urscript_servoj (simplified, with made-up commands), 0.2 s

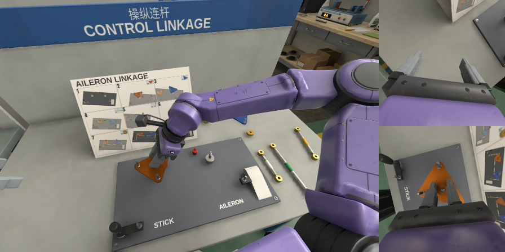R joints 128 42 61 122 106 52 -29, 417 -18 115, 9 50 -86, 99 -15 1, 25. L joints 136 88 57 107 -41 -89 173, 492 368 149, 32 -42 -85, -79 -61 0, 94. Torso joints 685. Base. Head -20 46. Camera 126 -27 543, 65 -24 -72, -34 -94 0
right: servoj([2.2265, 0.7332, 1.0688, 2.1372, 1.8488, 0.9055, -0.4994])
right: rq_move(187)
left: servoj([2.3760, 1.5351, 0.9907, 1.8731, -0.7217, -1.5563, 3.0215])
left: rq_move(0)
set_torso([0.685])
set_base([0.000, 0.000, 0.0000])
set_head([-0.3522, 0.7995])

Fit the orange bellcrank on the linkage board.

right: servoj([2.1783, 0.7058, 1.0756, 2.1253, 1.8521, 0.8722, -0.5258])
right: rq_move(214)
left: servoj([2.3765, 1.5357, 0.9912, 1.8750, -0.7216, -1.5565, 3.0230])
set_base([0.000, 0.000, 0.0002])
